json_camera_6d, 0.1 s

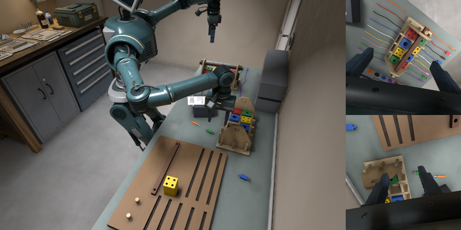R 186 22 866, 4 77 64, -93 -20 30, 56. L 219 -450 1194, 3 76 65, 5 -65 76, 110. Base. Camera 1599, -3 -76 -65
{"right": {"position": [0.186, 0.022, 0.866], "rotation": [-0.359, 0.611, -0.705, -0.933, -0.201, 0.300], "gripper": 0.056}, "left": {"position": [0.219, -0.450, 1.194], "rotation": [-0.998, -0.005, 0.058, 0.047, -0.647, 0.761], "gripper": 0.110}, "base": [0.000, 0.000, 0.000]}

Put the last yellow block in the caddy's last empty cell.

{"right": {"position": [0.152, 0.055, 0.840], "rotation": [-0.351, 0.612, -0.709, -0.936, -0.200, 0.291], "gripper": 0.056}, "left": {"position": [0.219, -0.450, 1.194], "rotation": [-0.998, -0.005, 0.058, 0.047, -0.647, 0.761], "gripper": 0.110}, "base": [0.000, 0.000, 0.000]}
